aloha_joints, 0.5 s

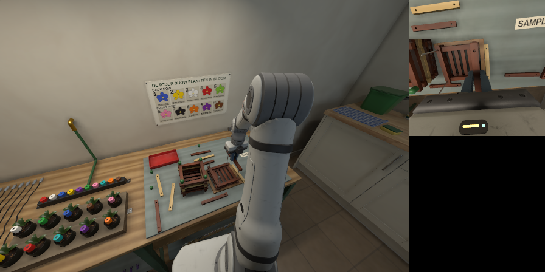R joints 19 19 117 0 44 -27, 485 -147 153, 0 0 -100, 13 -99 0, 15. Torso joints 502. Camera 8 131 726, 77 -17 -62, -22 -98 0
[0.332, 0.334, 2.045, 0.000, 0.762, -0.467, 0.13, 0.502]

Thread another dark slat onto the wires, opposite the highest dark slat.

[0.330, 0.372, 2.065, 0.001, 0.705, -0.465, 0.00, 0.502]
